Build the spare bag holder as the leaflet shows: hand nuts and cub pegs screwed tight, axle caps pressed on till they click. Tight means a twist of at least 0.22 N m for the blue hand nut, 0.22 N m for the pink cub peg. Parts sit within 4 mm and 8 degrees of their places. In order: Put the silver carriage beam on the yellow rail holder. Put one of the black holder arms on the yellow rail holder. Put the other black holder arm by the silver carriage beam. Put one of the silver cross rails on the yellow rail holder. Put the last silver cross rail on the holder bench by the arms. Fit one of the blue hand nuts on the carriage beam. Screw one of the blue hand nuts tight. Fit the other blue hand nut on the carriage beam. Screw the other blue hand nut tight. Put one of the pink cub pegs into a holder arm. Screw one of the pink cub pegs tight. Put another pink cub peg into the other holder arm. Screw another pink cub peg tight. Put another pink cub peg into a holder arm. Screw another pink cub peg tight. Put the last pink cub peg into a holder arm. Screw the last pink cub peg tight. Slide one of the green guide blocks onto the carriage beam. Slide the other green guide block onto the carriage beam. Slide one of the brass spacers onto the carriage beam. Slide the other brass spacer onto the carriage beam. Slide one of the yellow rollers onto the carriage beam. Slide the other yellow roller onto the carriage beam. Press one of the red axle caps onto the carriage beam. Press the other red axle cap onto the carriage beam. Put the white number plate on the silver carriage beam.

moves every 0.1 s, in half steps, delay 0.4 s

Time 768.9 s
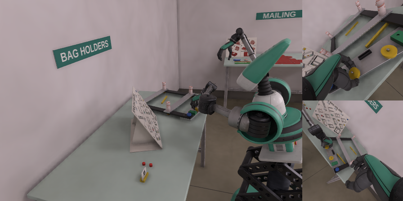C523 R638600671499600500400499500045t515517624i521576625m504576625r487577622l472579609e687614625 L579681618503600499581497441035t515479624i524429625m506428625r490457556l478458551e569628522

L500414500r500502506l501502506e507458500
L502396499r500500504l501501504e512448499
L502410499r500500502l500500503e513458501
L502450499r500500502l500500502e508480502
Lr500500502e503494501
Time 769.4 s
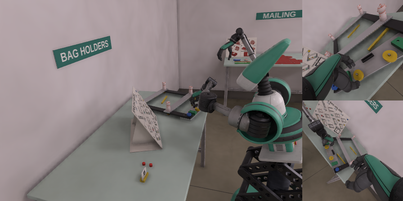C523 R638600671499600500400499500045t515517624i521576625m504576625r487577622l472579609e687614625 L579670619503600499581497441051t515486624i524421625m506420625r490458559l478459553e569625522

Lr500500502
Lr500500502l501500501
hold
L499474498t500495500i500505500m500506500r500501502l501501501
L499430498m500510500e516456499
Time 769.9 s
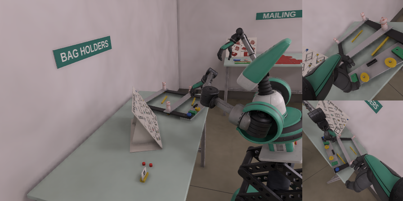C523 R638600671499600500400499500045t515517624i521576625m504576625r487577622l472579609e687614625 L579657618503600499581497441053t515487624i524420625m506419625r490459564l478460558e571617522

L498394497500502500500t500495500i500505500m500505500e524428493
L496382491t500496500i500505500m500505500e527424486
L485386479500504500500t500496500i500505500e513436476
L475394464500508500500t500496500e495440465
L461404447500512500500t500498500e471448447
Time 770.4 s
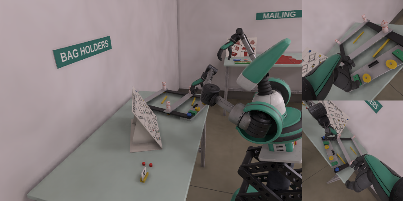C523 R638600671499600500400499500045t515517624i521576625m504576625r487577622l472579609e687614625 L579648618502600499581497441043t515483624i524424625m506426625r490460566l479461560e572613522

L452420431500514500500t500492499i499504499m500504499r500500498l500499499e452456431
L444440419500516500500t500499500i500501500m500501500r500500499l500499500e439470418
L437458412500518500500i500499500m500499500r500500501e432482409
L433476407499520498500r500500501l500500501
L432486406499520498500
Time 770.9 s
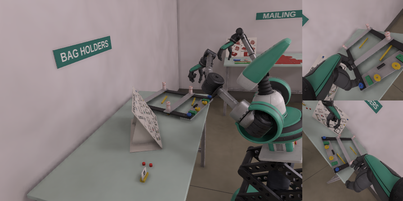C523 R638600671499600500400499500045t515517624i521576625m504576625r487577622l472579609e687614625 L572622610502600499576498436034t515478624i524429625m506430625r490460566l479461559e573596515

L434494405499520498500
L433500403500520500500e447524403
L433500403500520500500e456528401
L433500403497520499500e467528406
L434500405497520499500e474532413
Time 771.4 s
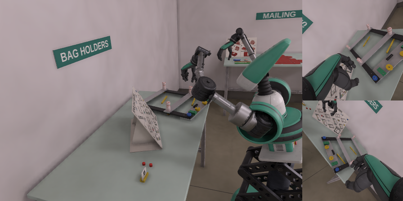C523 R638600671499600500400499500045t515517624i521576625m504576625r487577622l472579609e687614625 L556613588501600500565499424033t515477624i524429625m506429625r490460566l479461560e556593492

L434500405499520498500e481534416
L432502406499522498500e488534416
L432498406500522500500
L434498405498520501500
L433500403497520499500
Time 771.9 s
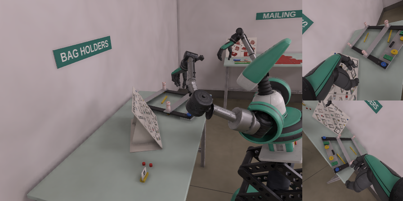C523 R638600671499600500400499500045t515517624i521576625m504576625r487577622l472579609e687614625 L537613561501600500549500413033t515477624i524429625m506429625r490460566l479461560e545603463

L434500405499520498500
L434500405500520500500e508518448
L434500405500520500500e511510453
L433498403498520501500e509510464
L433500403498520501500e506510477
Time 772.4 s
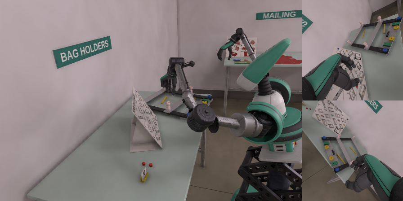C523 R638600671499600500400499500045t515517624i521576625m504576625r487577622l472579609e687614625 L519613537501600500531500405033t515477624i524429625m506429625r490460566l479461560e544611445

L432500406500520500500e503504486
L432502406500520500500e501502494
L435506406498520501500e500498500
L435516406496520501500e498494508
L437524410493520500500
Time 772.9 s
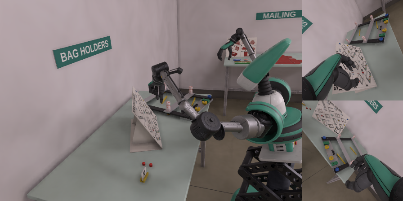C523 R638600671499600500400499500045t515517624i521576625m504576625r487577622l472579609e687614625 L502613513500600501514501401033t515477624i524429625m506429625r490460566l479461560e546613437

L441544419487518499500
L447566427484516501500
L455584441488514501500
L465598453496510501500
L477606467503506501500
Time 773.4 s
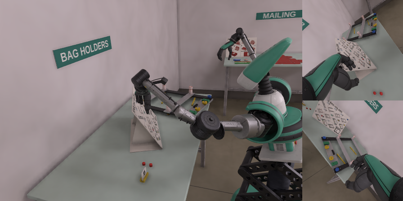C523 R638600671499600500400499500045t515517624i521576625m504576625r487577622l472579609e687613625 L486616492500600499498499400033t515477624i524429625m506429625r490460566l479461560e546612438

L489612481510504500500
L496614491512502499500
L499616496510500500500
L502608499
L503594501503500501500
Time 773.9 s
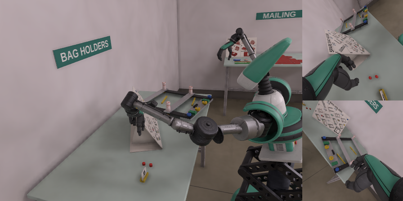C523 R638600671499600500400499500045t515517624i521576625m504576625r487577622l472579609e687613625 L477643480499600497489497401033t515477624i524429625m506429625r490460566l479461560e545622435

L501574502
L500556500
L500538500
L500522500
L500510500
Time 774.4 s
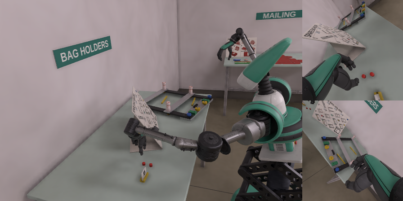C523 R638600671499600500400499500045t515517624i521576625m504576625r487577622l472579609e687613625 L477668479500600501489501401033t515477624i524429625m506429625r490460566l479461560e548632428

L500504500
hold
hold
L502500499
hold
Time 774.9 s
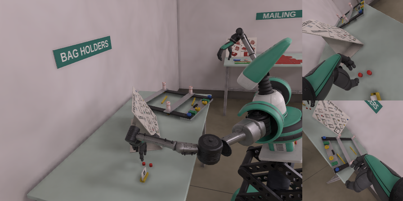C523 R638600671499600500400499500045t515517624i521576625m504576625r487577622l472579609e687613625 L477674479500600502489502401033t515477624i524429625m506429625r490460566l479461560e548634427

hold
L499514503502500499500e500500500
L501530504e497502499
L499542503
L499542503
L500534500
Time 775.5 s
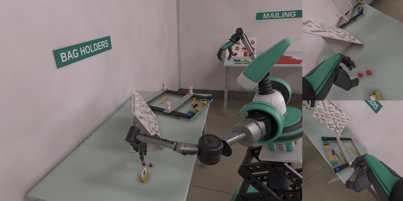C523 R638600671499600500400499500045t515517624i521576625m504576625r487577622l472579609e687613625 L477675479500600502489502401033t515477624i524429625m506429625r490460566l479461560e549634427

L500522500
L502510499
L500504500
hold
L500500500
